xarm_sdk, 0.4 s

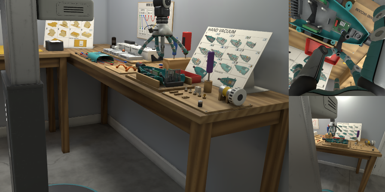R 575 51 979, 0 -11 -99, 49 87 -9, 79, tips 0 -11 145, 110 -36 130, 8 12 148, -69 95 130, -111 -36 129. Base. Camera -221 -1229 1179, 46 84 -27, 88 -47 4
arm.set_servo_cartesian([574.8, 50.8, 978.6, -174.8, 3.1, 150.8])
arm.set_gripper_position(425)
arm.move_thumb(0.0, -11.4, 145.4)
arm.move_index(110.2, -35.7, 130.2)
arm.move_middle(7.8, 11.8, 148.3)
arm.move_ring(-68.9, 94.6, 129.6)
arm.move_little(-111.5, -36.3, 129.3)
base.move(0.0, 0.0, 0.0)

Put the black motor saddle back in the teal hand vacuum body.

arm.set_servo_cartesian([555.1, -17.4, 972.0, -174.6, 3.2, 150.8])
arm.set_gripper_position(347)
arm.move_thumb(0.0, -7.7, 144.1)
arm.move_index(111.7, -36.1, 128.9)
arm.move_middle(5.5, 5.7, 145.4)
arm.move_ring(-69.1, 94.8, 129.4)
arm.move_little(-112.0, -36.6, 128.7)
base.move(-0.1, -0.1, 0.0)
